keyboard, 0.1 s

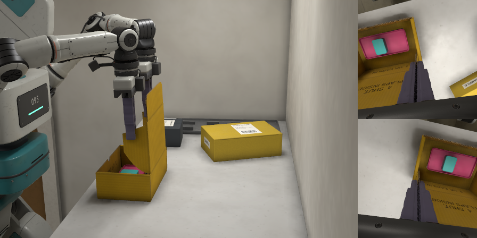R -135 417 1290, 3 100 0, 10 0 100, 2. L -101 417 1508, 3 100 -1, 23 0 97, 2. Base. Camera 1411, 0 28 96, 100 1 0

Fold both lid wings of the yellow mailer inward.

R> a5 f4 w2 k1 e2 l3 z2 L> a6 f3 s1 k1 q2 l2 z2
